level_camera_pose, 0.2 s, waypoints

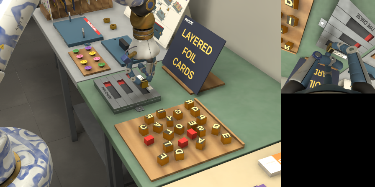R -13 629 1040, 0 100 0, -43 0 90, 29, tips 0 29 102, 17 10 147, -16 9 147. Base. Camera 689, -2 54 84, 100 4 0
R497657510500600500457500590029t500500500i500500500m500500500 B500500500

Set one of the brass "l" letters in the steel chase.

R497657510500600501457499590014i493499498m507499497
